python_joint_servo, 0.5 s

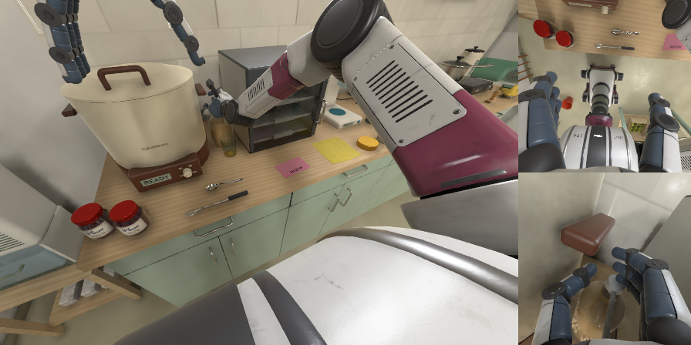R joints 120 14 27 80 -6 37 39, 830 -149 198, 97 18 -17, 24 -89 40, 22, tips 0 -20 145, 23 19 147, 0 19 146, -23 23 147. L joints 152 4 62 69 -30 -96 144, 457 -4 418, 0 0 -100, 0 -100 0, 126, tips 0 76 145, 23 -74 147, 0 -74 147, -23 -74 147. Torso joints 222. Camera 136 -33 469, 65 -31 -69, -42 -91 0
right.servo_j([2.096, 0.237, 0.475, 1.389, -0.098, 0.638, 0.686])
right.gripper.move(0.022)
right.move_thumb(0.000, -0.020, 0.145)
right.move_index(0.023, 0.019, 0.147)
right.move_middle(0.000, 0.019, 0.146)
right.move_ring(-0.023, 0.023, 0.147)
left.servo_j([2.650, 0.066, 1.084, 1.209, -0.524, -1.683, 2.509])
left.gripper.move(0.126)
left.move_thumb(0.000, 0.076, 0.145)
left.move_index(0.023, -0.074, 0.147)
left.move_middle(0.000, -0.074, 0.147)
left.move_ring(-0.023, -0.074, 0.147)
torso.move(0.222)

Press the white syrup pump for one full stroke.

right.servo_j([2.075, 0.244, 0.479, 1.371, -0.103, 0.611, 0.701])
right.move_thumb(0.000, -0.020, 0.144)
right.move_middle(0.000, 0.019, 0.147)
right.move_ring(-0.023, 0.014, 0.146)
left.servo_j([2.644, 0.056, 1.083, 1.185, -0.525, -1.694, 2.502])
torso.move(0.220)
